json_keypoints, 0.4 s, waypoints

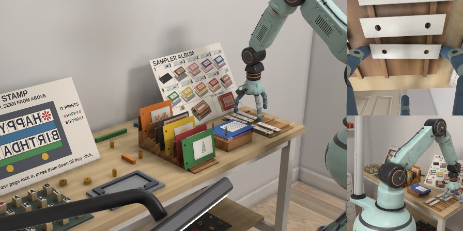R 454 -177 22, -2 -9 -100, 71 -70 4, 129, tips 0 -72 147, 63 36 147, -63 36 147. Base. Camera -405 1675 821, 52 -77 -38, -82 -57 1
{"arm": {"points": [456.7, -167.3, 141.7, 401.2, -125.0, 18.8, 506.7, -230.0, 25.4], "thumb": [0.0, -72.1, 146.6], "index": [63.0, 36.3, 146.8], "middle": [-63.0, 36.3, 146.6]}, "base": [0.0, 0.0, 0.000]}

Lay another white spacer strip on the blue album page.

{"arm": {"points": [456.9, -165.9, 139.7, 405.7, -127.8, 17.1, 502.7, -224.4, 23.2], "thumb": [0.0, -67.1, 146.3], "index": [58.5, 33.8, 146.6], "middle": [-56.9, 33.2, 146.7]}, "base": [0.0, 0.2, 0.000]}
